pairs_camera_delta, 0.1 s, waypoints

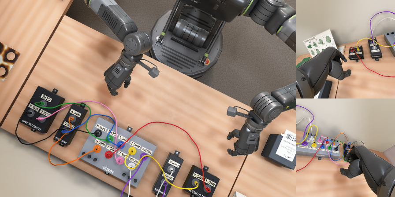R -102 -35 940, 0 33 94, -77 60 -21, 17, tips 15 24 125, 15 69 125, 6 44 74, -10 40 66, -22 39 60. L 300 168 922, -21 22 95, 4 -97 24, 17, tips 14 -24 124, 15 -70 125, 6 -43 74, -10 -40 66, -22 -39 59. Base. Camera 1150, 1 -11 -99

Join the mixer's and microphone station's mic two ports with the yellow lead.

R: position x=-6 y=-32 z=+3 rotation rx=+2.5 ry=-1.4 rz=-2.0 grip=+1 thumb thumb_x=+0 thumb_y=+0 thumb_z=+0 index index_x=+0 index_y=+0 index_z=+0 middle middle_x=+0 middle_y=+0 middle_z=+0 ring ring_x=+0 ring_y=+0 ring_z=+0 little little_x=+0 little_y=+0 little_z=-1 | L: position x=+8 y=-25 z=+3 rotation rx=+0.6 ry=+2.8 rz=+1.6 grip=+1 thumb thumb_x=+0 thumb_y=+0 thumb_z=+0 index index_x=+0 index_y=+0 index_z=+0 middle middle_x=+0 middle_y=+0 middle_z=+0 ring ring_x=+0 ring_y=+0 ring_z=-1 little little_x=+0 little_y=-1 little_z=-1 | base forward=+0 left=+0 turn_left=+0.0
